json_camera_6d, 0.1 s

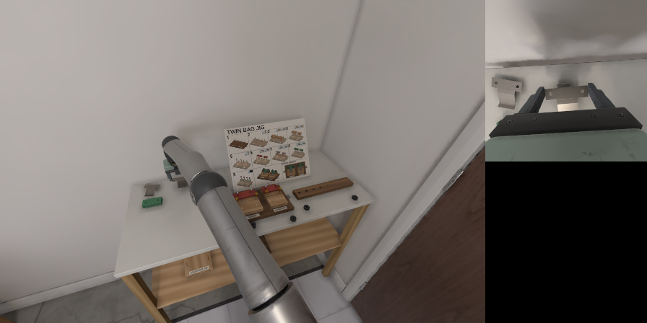R -303 72 958, -9 62 78, 94 -20 26, 85. Base. Camera 677, 0 -80 -59
{"arm": {"position": [-0.303, 0.072, 0.958], "rotation": [-0.316, -0.762, 0.565, 0.944, -0.196, 0.264], "gripper": 0.085}, "base": [0.000, 0.000, 0.000]}

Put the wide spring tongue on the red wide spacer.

{"arm": {"position": [-0.276, 0.048, 0.926], "rotation": [-0.316, -0.762, 0.566, 0.944, -0.195, 0.265], "gripper": 0.074}, "base": [0.000, 0.000, 0.000]}
